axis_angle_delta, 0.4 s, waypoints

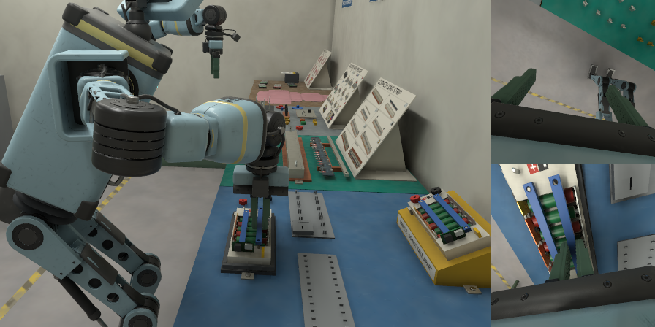R 384 -377 854, 0 0 -100, 97 -23 0, 11. L 365 446 1071, 0 0 -100, 0 -100 0, 110. Base. Camera 220 -1155 1257, 16 93 -32, 99 -16 2

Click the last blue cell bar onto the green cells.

right position: 0.1 0.1 -0.8; gripper: 0.0
left position: 0.0 0.0 0.0
base: 0.0 0.0 0.0
